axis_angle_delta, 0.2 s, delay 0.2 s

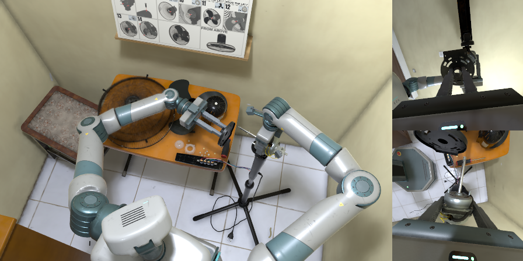R 606 -160 982, 0 -1 -100, 98 -18 1, 81. L 582 9 990, -20 -98 0, 98 -20 0, 26. Base. Camera -2 -182 2259, 39 20 -90, 41 -91 -3

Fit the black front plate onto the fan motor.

right position: 0.0 0.0 0.0; gripper: 7.1
left position: 4.8 -2.3 -0.3; rotation: 0.14 -0.08 0.99 2.0; gripper: 0.0
base: 0.0 0.0 0.0
